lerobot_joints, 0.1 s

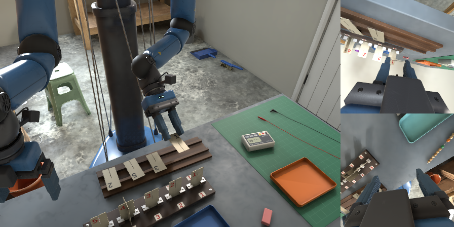R joints 9 33 77 0 -109 6, 619 -304 965, 2 0 -100, -26 -97 0, 94. L joints -42 -9 105 -47 -64 -112, 485 51 900, 81 16 -56, -25 96 -9, 35. Torso joints 731. Camera 1000 -130 1436, -73 24 -64, 31 95 1
{"right_j1.pos": 9.4, "right_j2.pos": 33.5, "right_j3.pos": 76.8, "right_j4.pos": 0.0, "right_j5.pos": -109.0, "right_j6.pos": 5.8, "right_grip.pos": 100, "left_j1.pos": -41.8, "left_j2.pos": -8.9, "left_j3.pos": 104.6, "left_j4.pos": -47.3, "left_j5.pos": -63.7, "left_j6.pos": -111.7, "left_grip.pos": 38, "t1.pos": 731.1}

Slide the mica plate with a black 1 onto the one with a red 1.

{"right_j1.pos": 9.4, "right_j2.pos": 33.5, "right_j3.pos": 76.8, "right_j4.pos": 0.0, "right_j5.pos": -109.0, "right_j6.pos": 5.8, "right_grip.pos": 100, "left_j1.pos": -38.2, "left_j2.pos": -4.0, "left_j3.pos": 108.0, "left_j4.pos": -38.6, "left_j5.pos": -73.8, "left_j6.pos": -110.8, "left_grip.pos": 27, "t1.pos": 731.1}
